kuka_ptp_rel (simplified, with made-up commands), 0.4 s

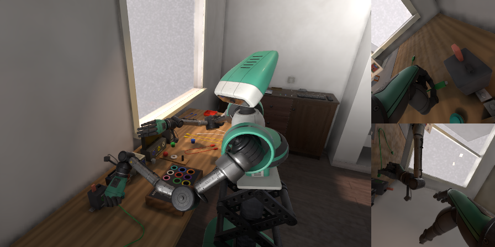R joints 56 35 -51 114 52 -15 -61, 565 64 278, 90 40 -13, -34 87 35, 96, tips 15 -12 123, 21 106 124, 4 106 125, -13 107 122, -28 104 102. L joints 55 25 -34 77 3 -110 95, 606 315 38, 3 -1 -100, -13 -99 0, 0, tips 18 -37 106, 19 -53 108, 6 -43 67, -9 -40 60, -21 -39 54. Torso joints 207. Base. Camera 131 903 746, 21 -89 -41, -97 -23 0

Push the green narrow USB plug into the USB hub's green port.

L: PTP_REL {A1 0.00, A2 0.01, A3 0.14, A4 0.52, A5 -0.06, A6 -0.66, A7 0.16}
L: SET_thumb({thumb_x 0.3, thumb_y -1.0, thumb_z -0.4})
L: SET_index({index_x 0.8, index_y 2.0, index_z -1.5})
L: SET_middle({middle_x 0.0, middle_y -1.1, middle_z -2.4})
L: SET_ring({ring_x -0.5, ring_y -0.4, ring_z -1.3})
L: SET_little({little_x -0.5, little_y 0.2, little_z -1.7})
